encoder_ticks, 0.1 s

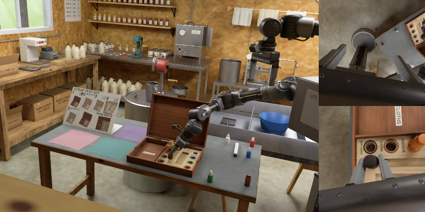R joints 45 57 -59 80 -45 -43 -61, 599 -550 98, 48 -30 -82, -54 -84 0, 29. L joints 159 -17 -138 70 -17 83 -152, 452 -70 653, 0 0 -100, 0 -100 0, 110. Torso joints 859. Base. Camera 1311 874 924, -38 -87 -32, -92 38 6
2559,2698,1375,2960,1540,1564,1357,29,3861,1855,477,2845,1854,2998,314,110,859,0,0,2048

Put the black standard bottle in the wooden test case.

2570,2683,1371,2922,1554,1576,1332,27,3862,1856,477,2846,1854,2997,314,110,859,0,0,2048
